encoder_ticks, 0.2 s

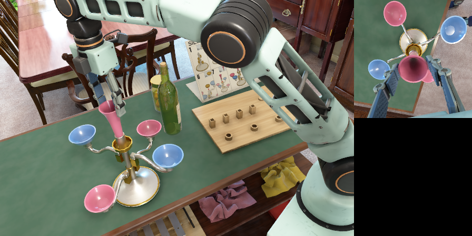R joints -35 35 -27 60 15 88 95, 572 201 371, 1 0 -100, -99 -13 -1, 60. Torso joints 429. Base. Camera -11 477 819, 57 -50 -65, -72 -69 -10
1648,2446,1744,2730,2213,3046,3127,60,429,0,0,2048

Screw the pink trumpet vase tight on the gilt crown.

1608,2451,1676,2744,2255,3045,3425,55,429,0,0,2048
